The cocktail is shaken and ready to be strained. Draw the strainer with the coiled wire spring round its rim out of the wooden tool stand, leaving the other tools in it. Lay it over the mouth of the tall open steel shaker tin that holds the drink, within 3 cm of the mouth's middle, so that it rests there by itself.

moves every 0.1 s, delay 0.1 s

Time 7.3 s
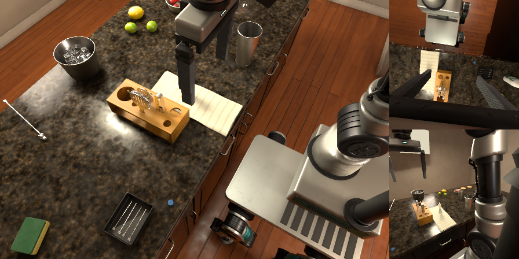C560 R507600341500600500450500414128e592551335

hold
R497504501500498499500
R492511503501494498460
R484521505501488496460
R476531507501483495460
R471538509501479493460
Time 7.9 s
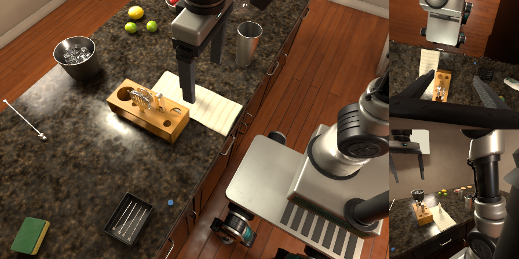C560 R505603341502600501454501411098e589552336

R468542510502477493462
R467543510502476493500
R466544510502475493500
R466544510502475493500
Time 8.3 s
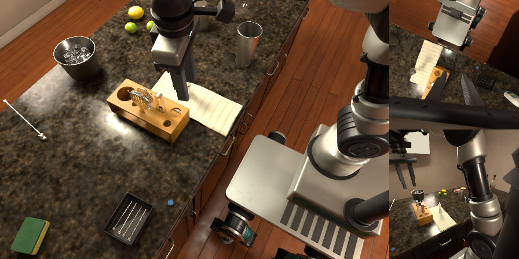C560 R495615344509600504477506403041e576555339

R466544511502475493500
R466544511502476493500
R466544511502476493500
R465544511502476493500
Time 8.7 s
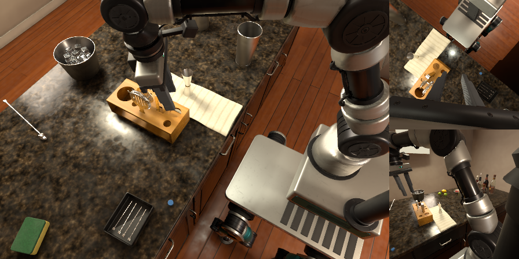C560 R486627347515599508501508400041e561563341

R466544511502475493500
R466543512503475493500
R467543513503475493500
R467543515503476493500
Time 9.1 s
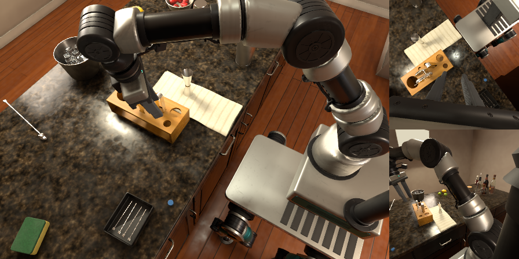C560 R475641351520597515528509404041e547573342

R468544516502476493500
R469544518502476493500
R470544521502475493500
R471543524502475493500
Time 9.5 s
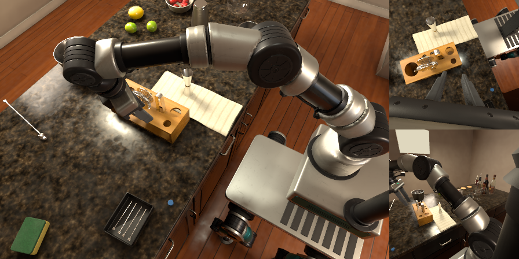C560 R465654355523595523552508415041e535587342

R473543526502475493500
R476541528502477493500
R480536527502480494500
R484530524502483495500
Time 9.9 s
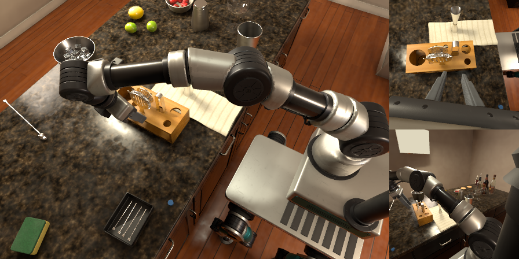C560 R456668362523592531574504432041e526601342

R488523520502487496500
R492515514502491498500
R495508508501495499500
hold
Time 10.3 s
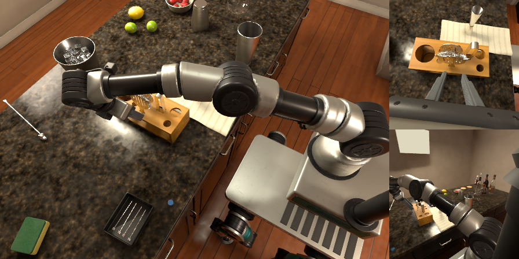C560 R451678370523590537585500448041e522611342

hold
hold
R500500500
hold
R501502503
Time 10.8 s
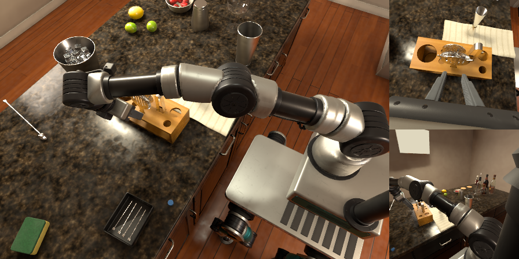C560 R450678371522590538586500449041e522612342

R502506506
R504510511
R506514514
R506516515
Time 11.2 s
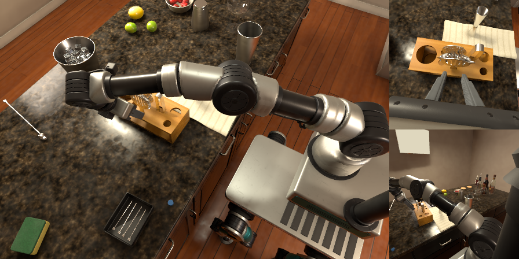C560 R451680373522590538586500449041e523611343

R506516513
R504513510
R504511508
hold
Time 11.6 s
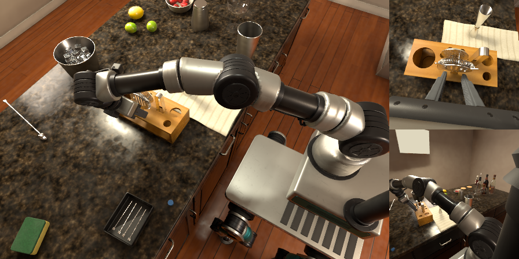C560 R452685377522590538586500449041e524609346

R501504503
R500502501
hold
hold
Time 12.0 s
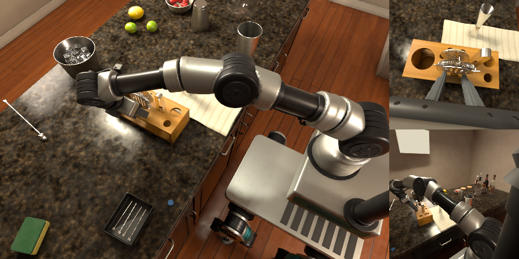C560 R453686378522590538586500449041e524609347

hold
R500500500500500500460
R500500500500500500460
R500500500500500500460
hold
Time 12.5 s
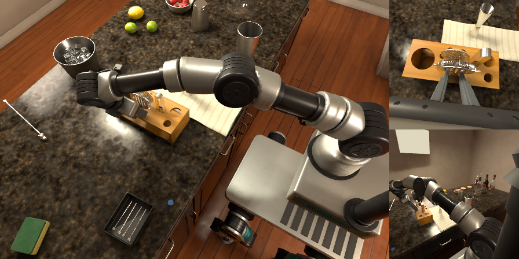C560 R453686378522590538586500449020e524609347

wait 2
R500494500
R500487500
R500477500
R501469500
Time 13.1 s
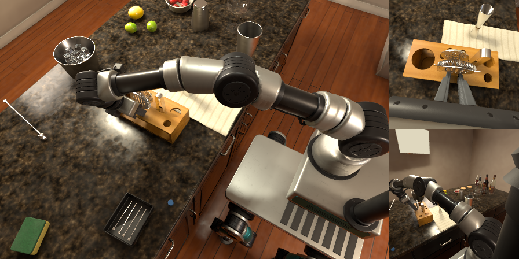C560 R453685378522590538586500449020e524608347

R501461500
R501455500
R501450499500501502500
R502446499499502504500
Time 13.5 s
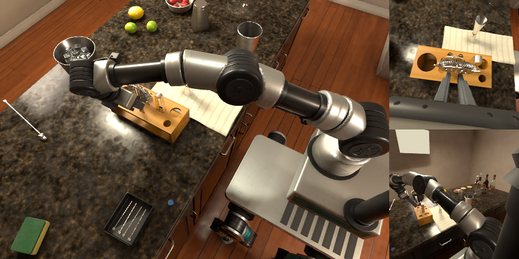C560 R453676378522590538586500449020e525605346

R505442498496505508500
R508442499493507513500
R513446500491510517500
R516451503490511519500
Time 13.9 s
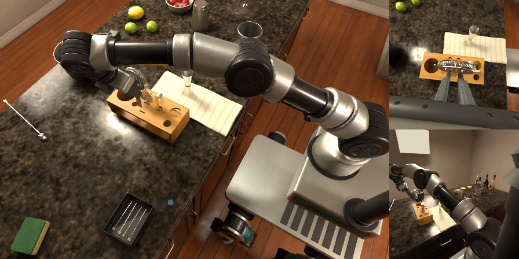C560 R454657378517593534584505446020e530596347

R521457506490512519500
R524463509489512519500
R529469514489512520500
R532475519489511520500
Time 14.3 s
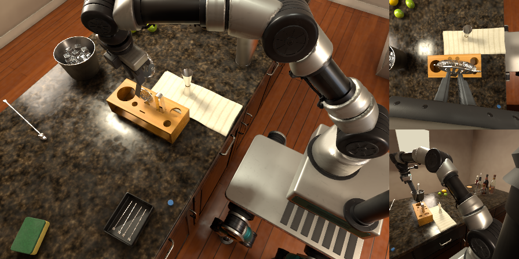C560 R459644379502597524576514437020e547576353

R536481524489511520500
R538487529489512520500
R541493534489512519500
R543498538490512519500
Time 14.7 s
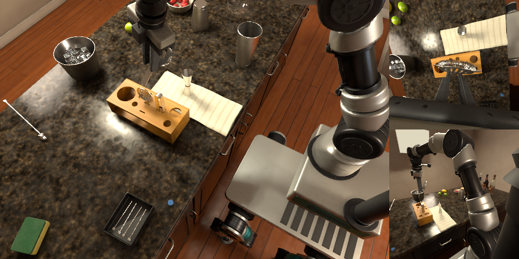C560 R470636386481597512562522425020e569562355

R546502542490512519500
R547506545490512520500
R549509547490511519500
R549511549490511519500
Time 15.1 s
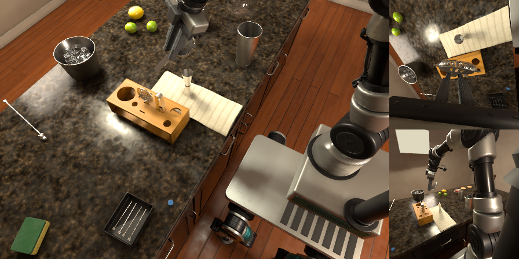C560 R484636399462592504547524415020e586554353

R548512550491511518500
R548513550491511518500
R548514549491511518500
R548514549491511518500
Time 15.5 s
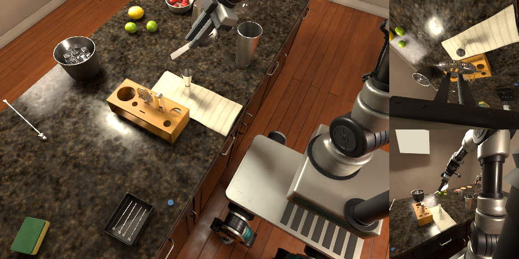C560 R497640412446584501534522409020e596553353

R548514550491511518500e519506528
R548513550491510518500
R549513550491510518500
R549512550491511518500
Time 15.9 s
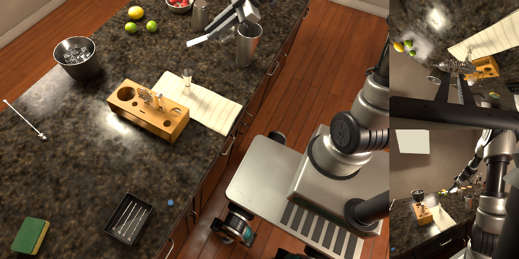C560 R514645429429571500517517403020e601554361

R550512550491511518500
R549511550491511518500
R545511546492510517500
R540510539493508514500
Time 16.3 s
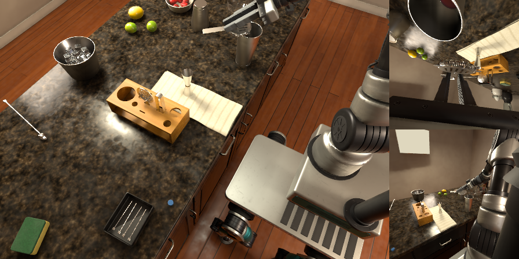C560 R529649445417556502503508400020e608559374

R532508531495507511500
R524506523496505508500
R514504515
R507502508499502503500
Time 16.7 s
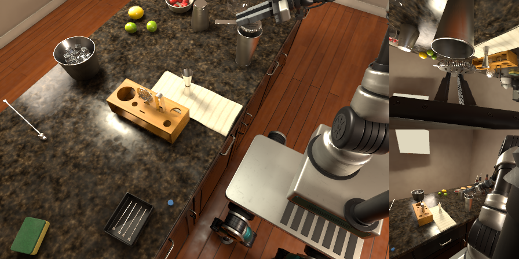C560 R539651455411545505495502400020e615566384

hold
hold
hold
hold
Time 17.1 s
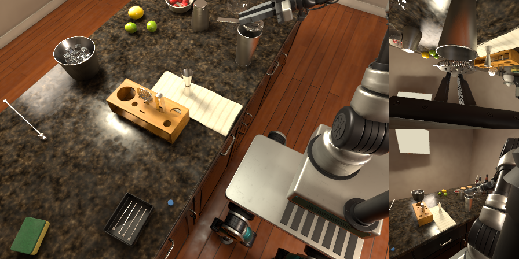C560 R542652458410542506493500400020e616567385

R500504501
R499508502
R499514503
R498517503
R499517502
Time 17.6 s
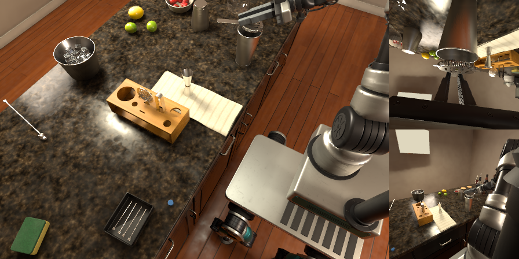C560 R541654459410542507493501400020e616568387

R499516501
R500513500
R500510500
hold
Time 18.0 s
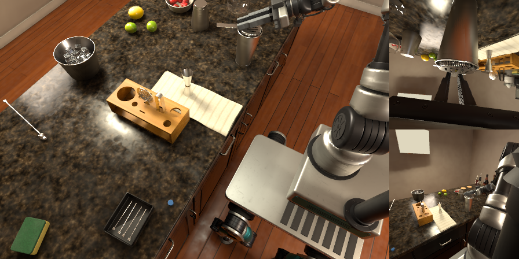C560 R541659459409542506493500400020e617571390

R500503500
hold
hold
R500501500500500500522
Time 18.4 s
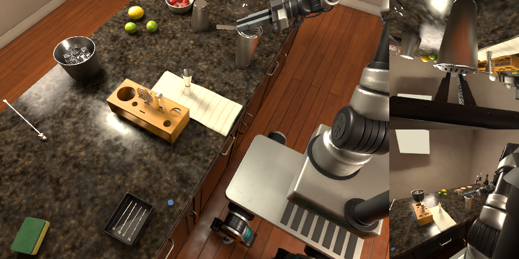C560 R541661459410542506493500400020e617571391

hold
hold
hold
R502495500
R505487500
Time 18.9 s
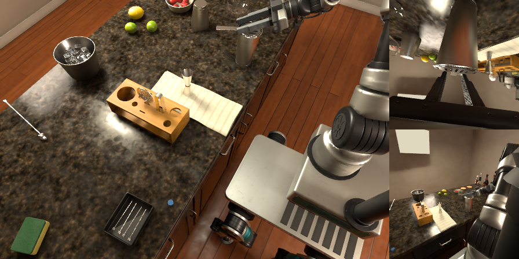C560 R541661459410542506493500400042e617571391

R512477500500500500540
R521467499500500500540
R531462498500500500540
R538462497500499500540
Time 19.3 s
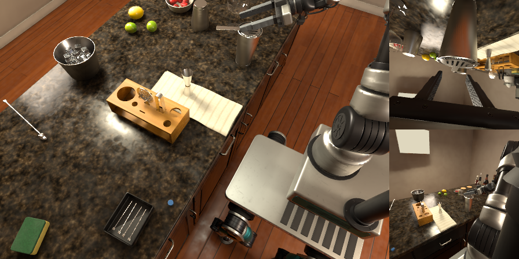C560 R544655459410542507493500400078e617569387

R540467496499499500538
R536475497
R527483498
hold
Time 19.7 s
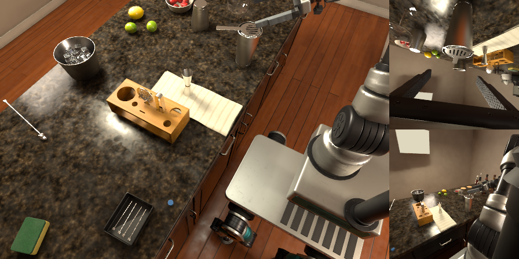C560 R556644458410543506493500400128e620564381

R507496499
hold
hold
hold
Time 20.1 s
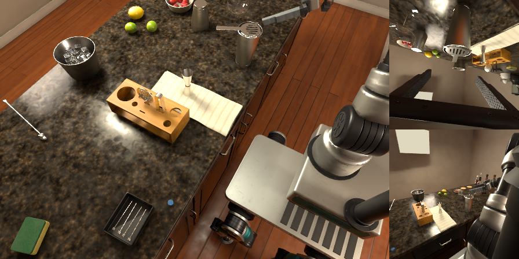C560 R560642458410542506493500400128e621564380

hold
hold
hold
hold
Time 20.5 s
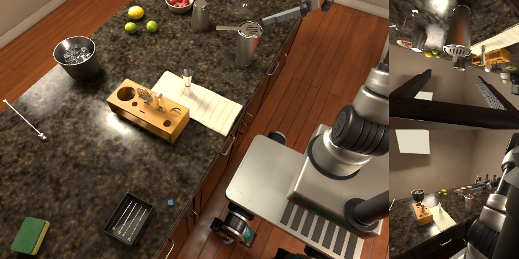C560 R560642458410542506494500400128e621564380

hold
hold
hold
hold
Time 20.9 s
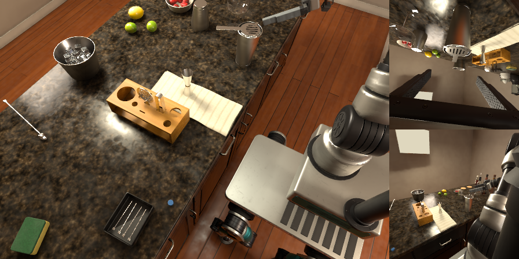C560 R560642458410542506494500400128e621564380

done
